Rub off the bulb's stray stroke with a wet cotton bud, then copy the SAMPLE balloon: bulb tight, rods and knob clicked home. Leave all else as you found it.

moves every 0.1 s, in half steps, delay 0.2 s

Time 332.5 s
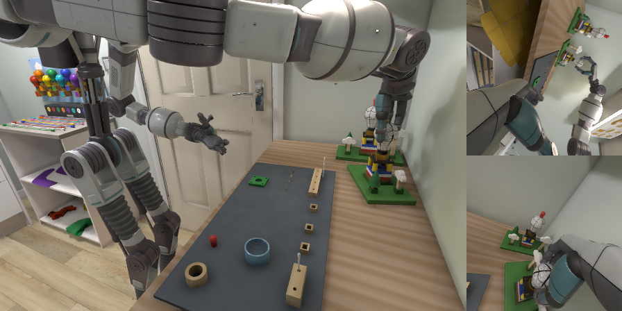C524 R605561410500600500577500563052t521521653i534593654m509594654e484489350 L476568466510438422441434545119t521514652i530370654m506370654e352552560

R500506500500560500500
R500504500498562500500
R500504500498566500500
R502504500498570500500e514498528
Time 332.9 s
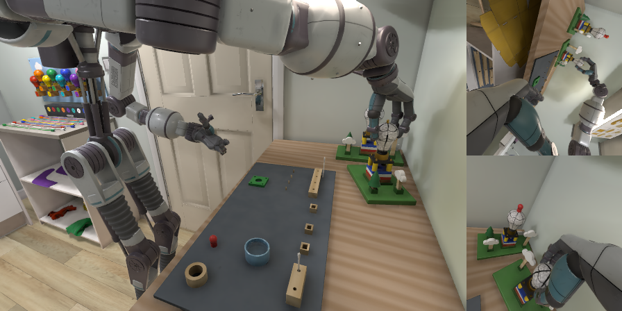C524 R605561410500600501597500525052t521521653i534593654m509594654e482485346 L476568466510438422441434546119t521514652i530370654m506370654e352552560

R502504500498574500500
R502504498498576500500
R500504500498564500500e521504551
R500502500496546499500
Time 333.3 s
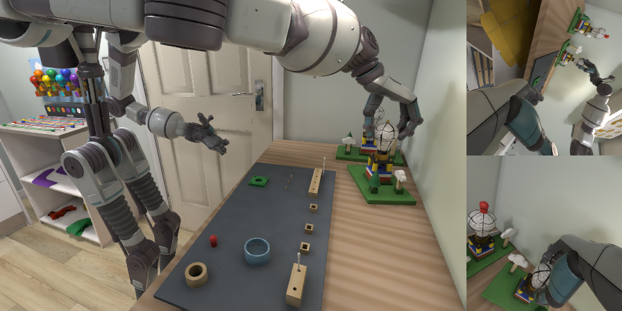C524 R605561410500600501597500476052t521521653i534593654m509594654e485485351 L476568466510438422441434546119t521514652i530370654m506370654e352552560

R500502498496534499500
R500502498498528502500
R500502498498528502500
R500502500498528500500
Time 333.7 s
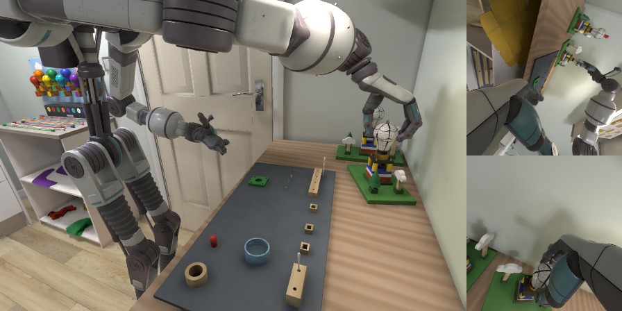C524 R605561410501600501582499443052t521521653i534593654m509594654e488486360 L476568466510438422441434546119t521514652i530370654m506370654e352552560

R500502500498528500500
R500502500500528500500
R500502500500528500500e511498536
R500502500498528502500
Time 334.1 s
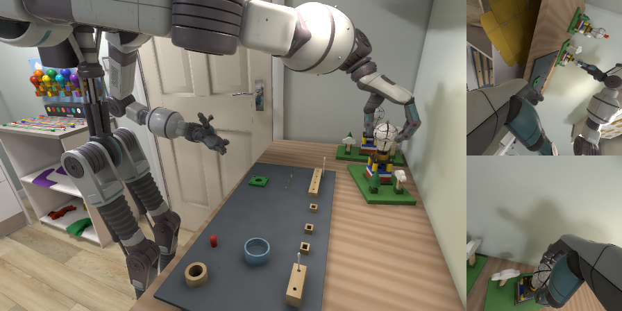C524 R605561410501600500569499428052t520521653i534593654m509594654e490487366 L476568466510438422441434546119t521514652i530370654m506370654e352552560

R500502500498528502500
R500502500498528500500t503512499
R500502500498528500500
R500500500500528500500
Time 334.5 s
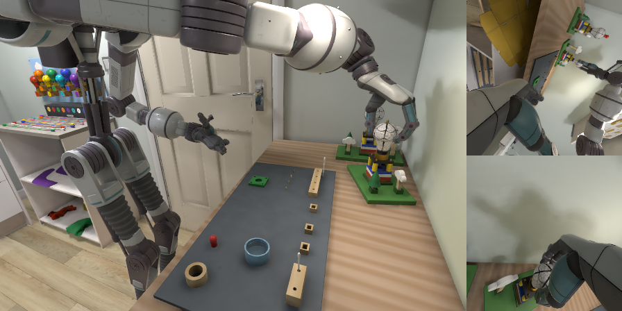C524 R605561410501600500553500415052t519521653i534593654m509594654e493487373 L476568466510438422441434546119t521514652i530370654m506370654e352552560

R500500500500522500500
R500500500498516500500t505512499
R500500500498512500500
R500500500500510500500
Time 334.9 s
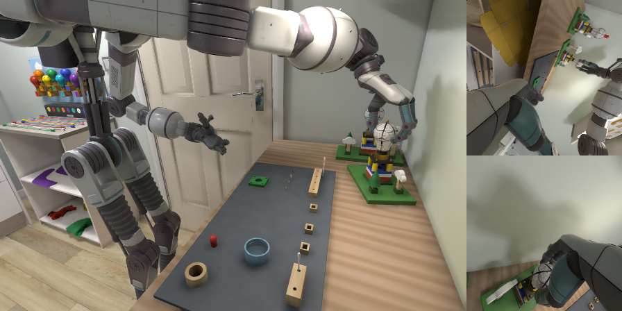C524 R605561410501600501537500407052t519521653i534593654m509594654e494488380 L476568466510438422441434546119t521514652i530370654m506370654e352552560

R500500500500510500500
R500500500500510500500
R500500500500510500500
R500500500500510500500
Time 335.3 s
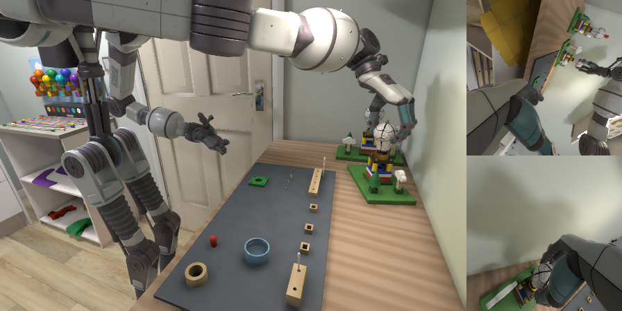C524 R605561410501600500531500405052t520521653i534592654m509594654e495488384 L476568466510438422441434546119t521514652i530370654m506370654e352552560

R500500500500512500500
R500500500500512500500
R498500500498512502500t506513499
R498500500498510502500
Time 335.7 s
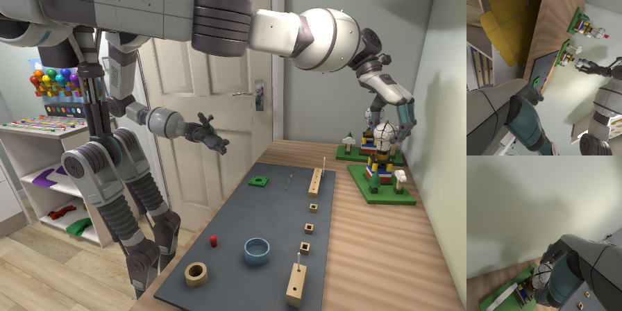C524 R605561410501600500524500403052t520521653i534592654m509594654e495488387 L476568466510438422441434545119t521514652i530370654m506370654e352552560

R500498500500516500500
R500498500500524500500
R500498500500524500500
R500500502500518500500
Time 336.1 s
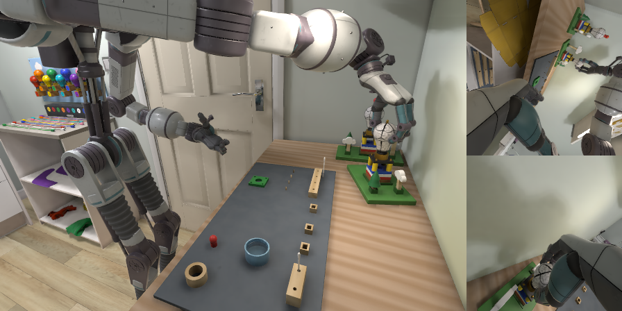C524 R605561410501600500517500401051t522521653i534592654m509594654e496488392 L476568466510438422441434546119t521514652i530370654m506370654e352552560

R498500502500512500500t502511498i499497500m500492498
hold
hold
R500500500
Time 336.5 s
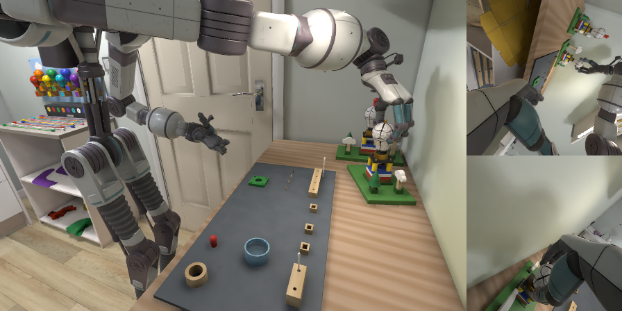C524 R605561410501600500504500400050t523522653i533590654m509595654e496488400 L476568466510438422441434546119t521514652i530370654m506370654e352552560

Rt500510499m499493499
Rt500504500i500499500m500497500
Rt501500500i500501500m501500500
Rt501500500m500501500
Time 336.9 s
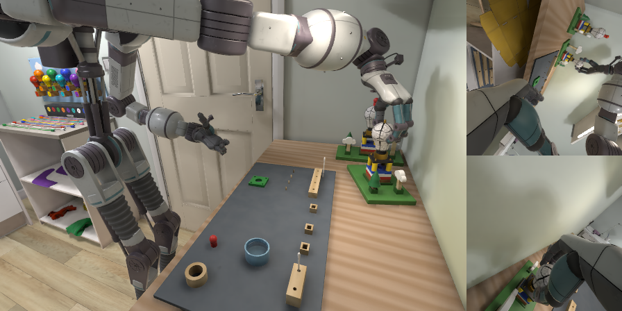C524 R605561410500600500503500400050t523522653i533590654m509595655e496488401 L476568466510438422441434545119t521514652i530370654m506370654e352552560

Rt500499500i500501500
Rt500499500i500501500m500501500
Rt500498500i500502500m500502500
Rt500495500i500507500m500505500
Rt499495500i500507500
Rt499497500i500506500m500502500
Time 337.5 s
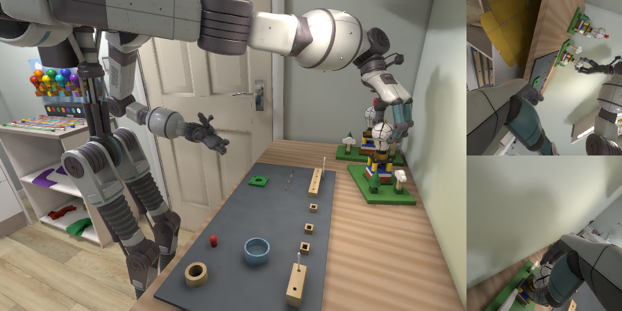C524 R605561410500600500503500400055t523519653i533592654m510597655e496488401 L476568466510438422441434545119t521514652i530370654m506370654e352552560

hold
hold
Rt499501500
R500498500500490500500
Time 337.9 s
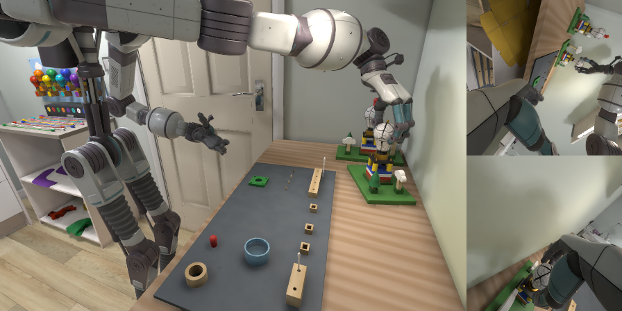C524 R605561410500600500503500400064t522515653i533600654m509601655e496488401 L476568466510438422441434545119t521514652i530370654m506370654e352552560

R502498500500476500500e500496441
R501498496500454500500
R499500496500432500500
R499500496500426500500
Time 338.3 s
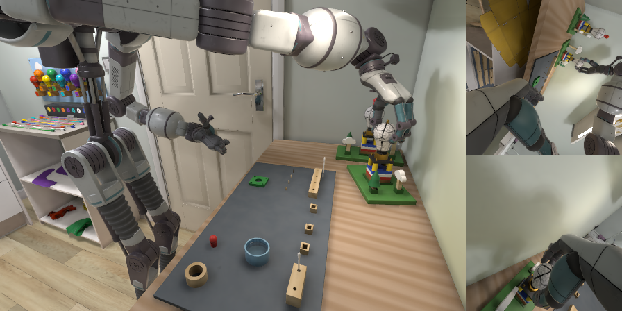C524 R606561410501600500514500401064t522516653i533600654m509601655e496487396 L476569466510438422441433546119t521514652i530370654m506370654e352552560

R498500500502440500500
R498500502502462500500e487492446
hold
hold
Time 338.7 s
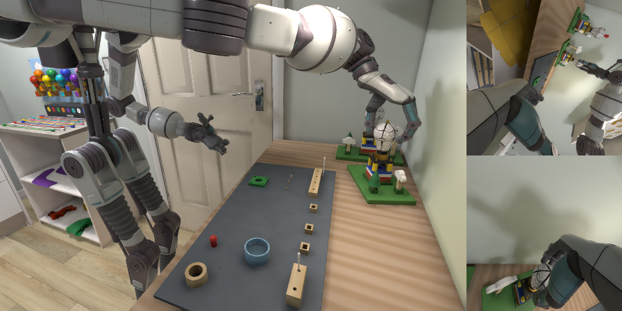C524 R605561410500600499556499417064t522516653i533600654m509601655e493487374 L476568465510438422441433545119t521514652i530370654m506370654e352552560

R502502500502500500500
hold
hold
hold
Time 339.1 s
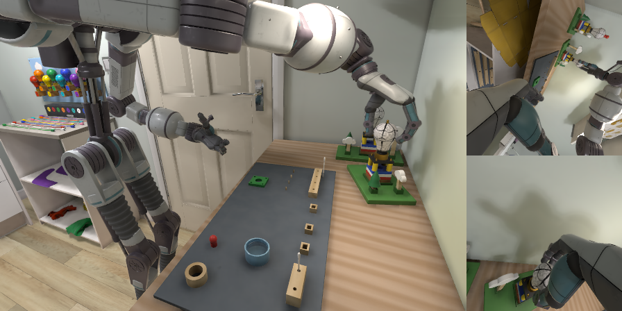C524 R605561410500600499560499420064t522516653i533600654m509601655e492487371 L476569466510438422441433545119t521514652i530370654m506370654e352552560

R500500502t500501500i500499500m500499500
Rt500505500i500496500m500495500
Ri500495500
Rt500505500i500495500m500495500
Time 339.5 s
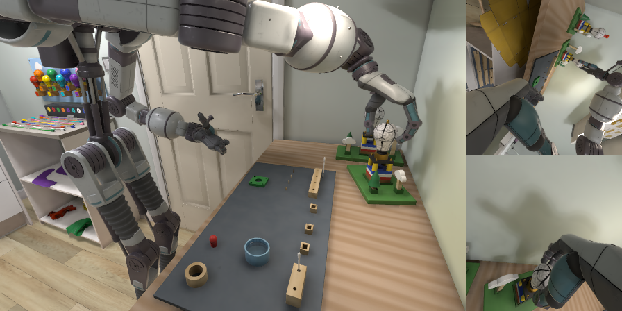C524 R605561410500600500560500420063t522516653i533600654m509600655e492486371 L476568466510438422441434545119t521514652i530370654m506370654e352552560

Rt500504500i500495500m500495500
Rt500499500i500495500m500499500
Rt500507499i500498500m499497499
Rt501518497i499494499m499493498
Rt502528494i499490498m499488496
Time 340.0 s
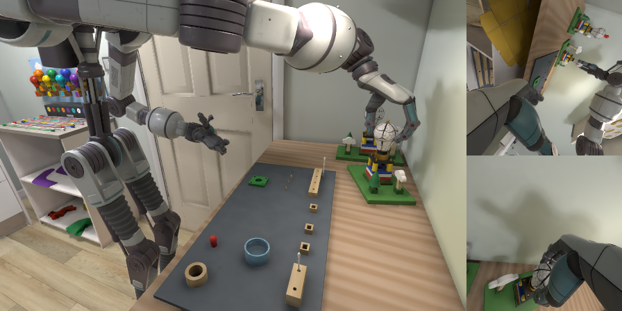C524 R605561410501600500560499420054t522519654i534594655m509595655e492486371 L476568466510438422441434545119t521514652i530370654m506370654e352552560

Rt502526495i499489498
Rt502526495i499486498m500486497
Rm500486497
Rt501526495i499487498
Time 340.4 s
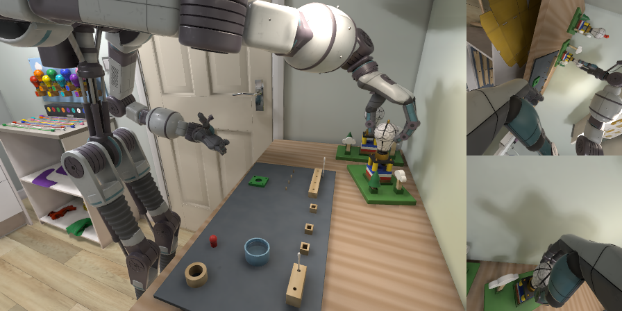C524 R605561410500600500560500420051t522522653i533593654m509594654e492486371 L476568466510438422441434545119t521514652i530370654m506370654e352552560

hold
R500500500500508500500
R500500500500520500500
R500500500500526500500
R500500500500528500500
